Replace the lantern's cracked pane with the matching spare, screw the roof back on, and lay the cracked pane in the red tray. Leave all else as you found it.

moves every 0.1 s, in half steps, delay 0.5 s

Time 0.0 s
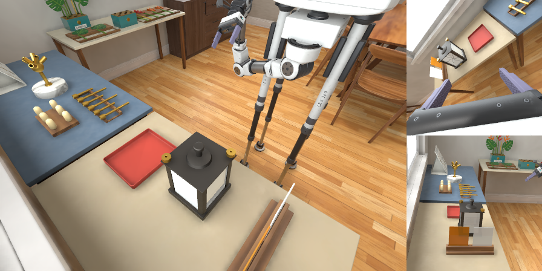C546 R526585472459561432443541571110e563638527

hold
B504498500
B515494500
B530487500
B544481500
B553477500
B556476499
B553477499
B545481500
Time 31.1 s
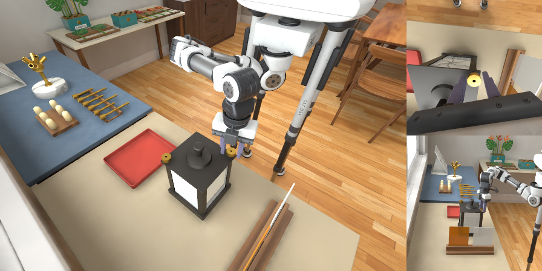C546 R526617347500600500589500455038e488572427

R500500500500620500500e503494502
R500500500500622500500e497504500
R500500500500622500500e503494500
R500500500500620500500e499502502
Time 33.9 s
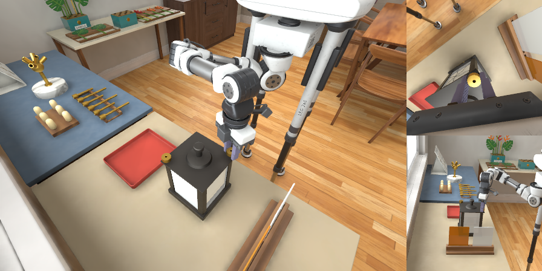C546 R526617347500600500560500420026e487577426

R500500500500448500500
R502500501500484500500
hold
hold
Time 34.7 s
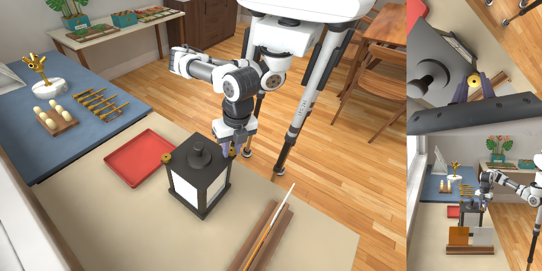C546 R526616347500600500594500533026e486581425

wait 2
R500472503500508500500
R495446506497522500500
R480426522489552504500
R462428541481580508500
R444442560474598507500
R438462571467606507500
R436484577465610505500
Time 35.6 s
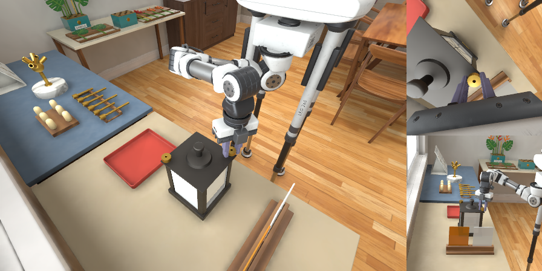C546 R526615347500600500595500532026e486580425

R439500577465610503500e532488640
R442516576466610498500
R446530575465610493500
R454544571467610487500
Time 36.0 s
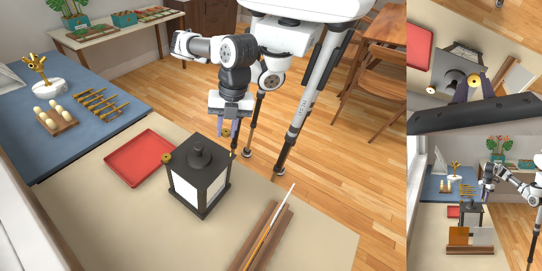C546 R519601354493599490599505484026e488571439

R459556565468610482500
R466566559472610478500
R472574554476610473500
R478582547479610468500
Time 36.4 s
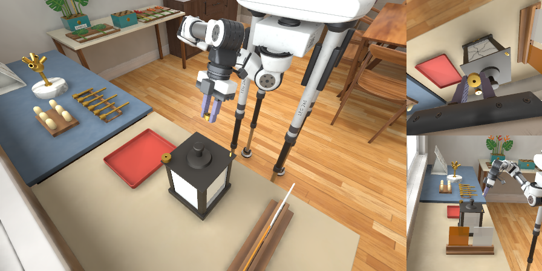C546 R507601369477594476561495421026e493569466

R485588542482610465500
R488592534486610463500
R494596531491610463500
R496600525499612463500
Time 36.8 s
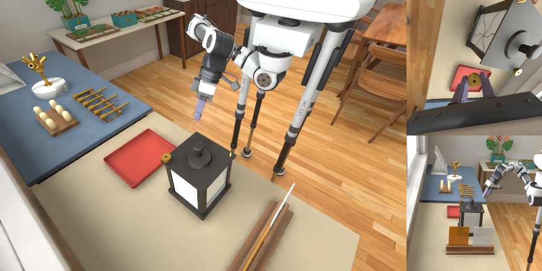C546 R499611383469592477489472405026e501572484

R499604520503610464500
R503608515504608470500
R504608511506598477500
R503590505506564487500
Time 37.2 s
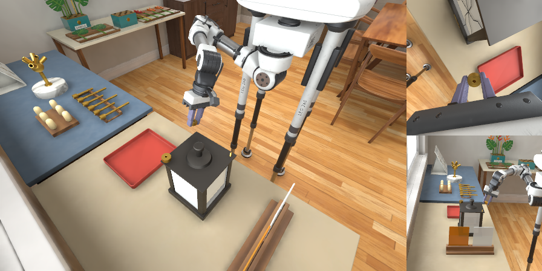C546 R495628391476596486421473444026e503575490

R502568501
R500542500500506500500
R500526500
hold
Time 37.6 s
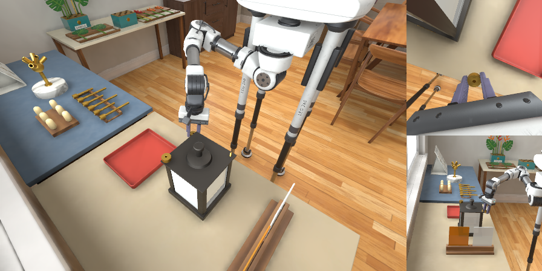C546 R495646395493600496400493506026e500579486

hold
R500504500500500500519
hold
hold
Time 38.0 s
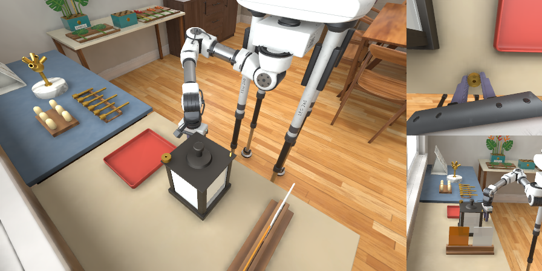C546 R495664396500600501410500543026e496585484

hold
hold
hold
R498496499
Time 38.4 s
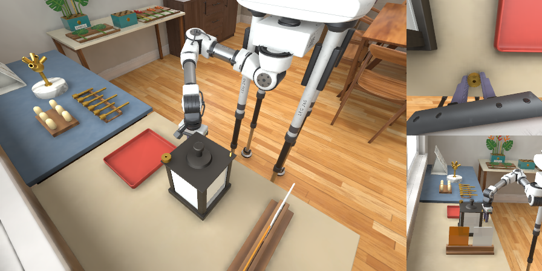C546 R495665396500600500410500543026e496585484

R500472500
R496446499499502502500
R477432494494520508500
R449430487489544514500
R417426475477570525500
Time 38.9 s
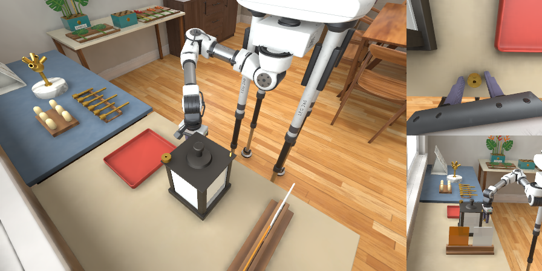C546 R495665396500600501410500543045e496586483

R397418462467586535500e515466507
R390412449455598534500
R398410439450602524500
R413408426447604509500
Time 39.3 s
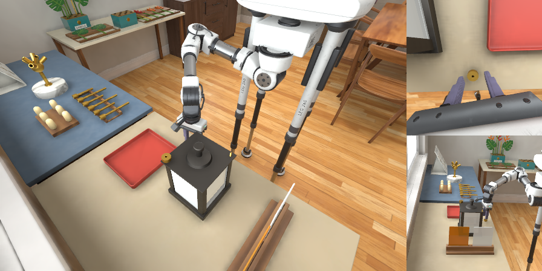C546 R492655395496600498414498551045e498581485

R433408414449604493500
R462412403457606474500e454500410
R490418397467604458500e450502386
R522426395481604447500
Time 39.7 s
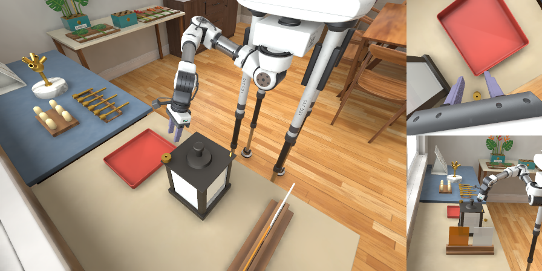C546 R472639387471594484458502591045e501574486

R545434395495602442500
R564446400508594448500
R570462412514584457500
R559480435514562473500
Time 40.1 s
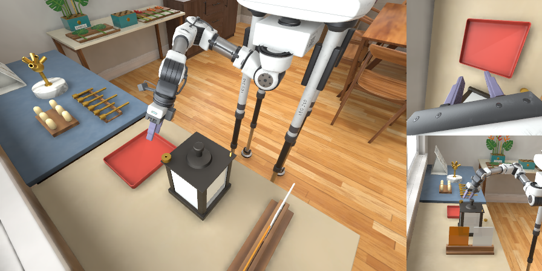C546 R461621370465591479529532590045e495571474

R542496460508540486500
R521502481504520495500
R508502493
hold
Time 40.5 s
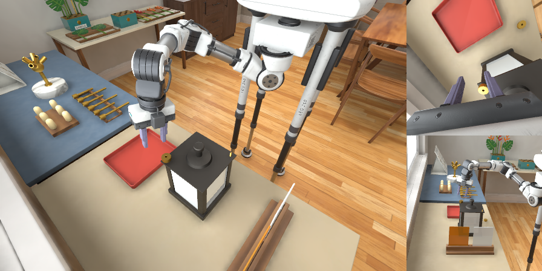C546 R470608350491599494587511548045e490566445

hold
hold
hold
R499522502
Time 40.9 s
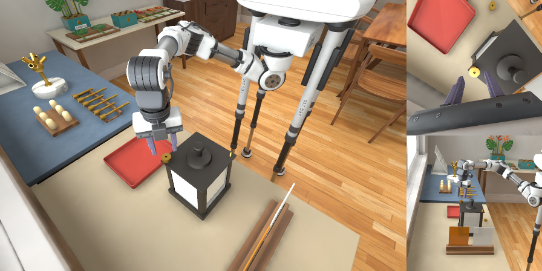C546 R478607342500600500597500525045e491563430

R500544503
R500556503
R502546501500500500460
R500528500500500500460
R500512500500500500460
hold
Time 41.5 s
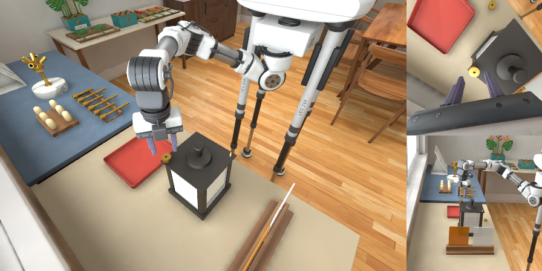C546 R478608342500600500597500525045e491564430

R500500500500500500464
hold
R500498500500492500500
R500498500500450500500
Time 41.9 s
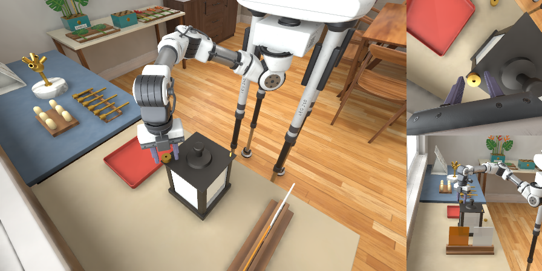C546 R478617342500600500597500525045e489567431

R500498500500404500500
R502498501500378500500e487534497
R502498501500372500500
R502498501501372498500
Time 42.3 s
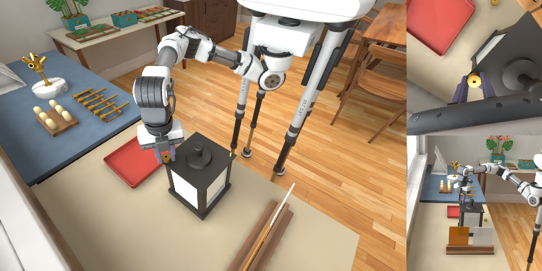C546 R478618342500600500597500525027e489567431

R502500501501370498500
R502500501500370500500
R502500501500370500500
R502500501500372500500
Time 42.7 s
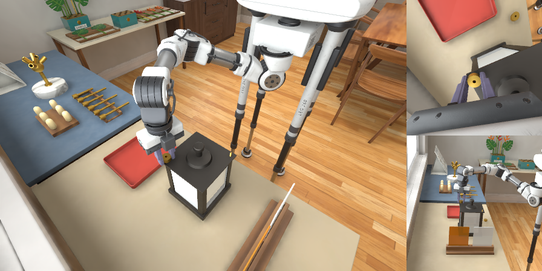C546 R478618342500600500571500571027e488571431

R502500501500372500500e500502500
R502500501500372500500
R502500501500370500500
R502500501500370500500e497510498
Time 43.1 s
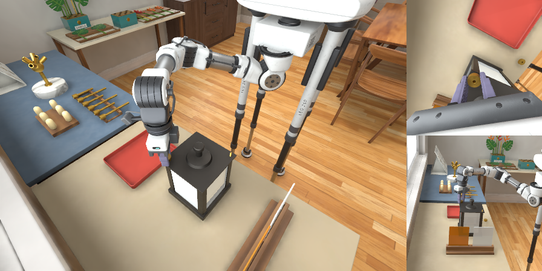C546 R478617342500600500490500600027e486576431

R500500503500370500500e503486502
R500500503500372500500
R500500503500372500500
R500500503500370500500e500498500
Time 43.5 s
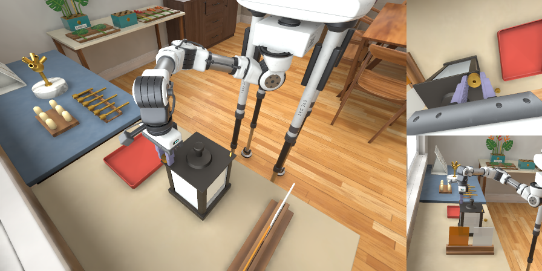C546 R478617342500600500417500556027e486578430

R500500503500370500500
R500500503500372500500
R500500503500372500500e497510498
R499500502500370500500e503488502
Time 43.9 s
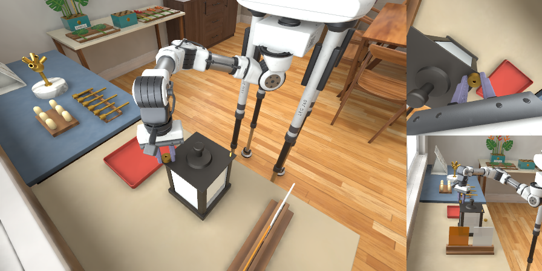C546 R478617342500600500402500482027e486578430

R499500502500370500500
R499500502500372500500
R500500500500372500500
R500500500500372500500
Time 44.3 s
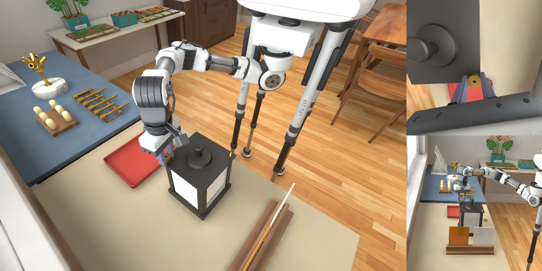C546 R478617342500600500461500408027e486579430

R500500500500378500500
R500500500500420500500
R500500500500466500500
hold
